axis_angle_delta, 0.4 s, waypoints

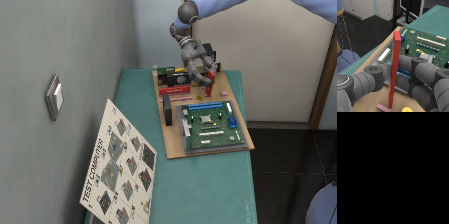R 809 -128 909, -52 72 -46, 81 59 1, 1, tips 0 -11 176, 15 12 177, -15 12 177. Base. Camera 830 1217 1939, 8 -74 -67, -100 -9 -3

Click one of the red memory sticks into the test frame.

position: -0.3 1.3 0.7; rotation: -0.74 -0.63 0.25 33.0; gripper: 0.0; thumb: 0.0 2.4 -1.3; index: 0.0 -1.9 -0.9; middle: 0.0 -1.9 -0.9
base: 0.0 0.0 0.0
